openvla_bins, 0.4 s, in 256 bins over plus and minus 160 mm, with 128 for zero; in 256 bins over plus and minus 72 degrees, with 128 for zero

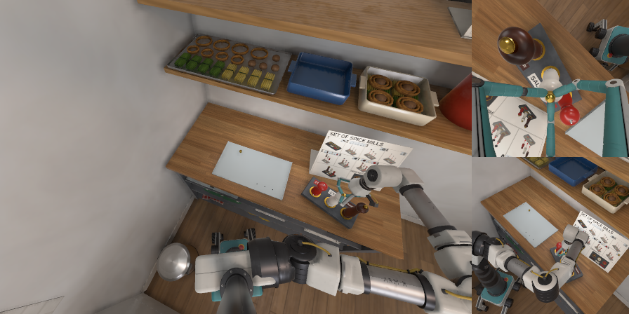R 538 208 880, 1 48 88, -98 -17 10, 12, tips 0 -12 160, 10 6 161, -11 7 161. Base. Camera 1010, 0 -49 -87

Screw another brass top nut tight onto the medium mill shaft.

129 122 120 128 128 128 18 128 121 129 138 133 131 120 134 131 128 128 128
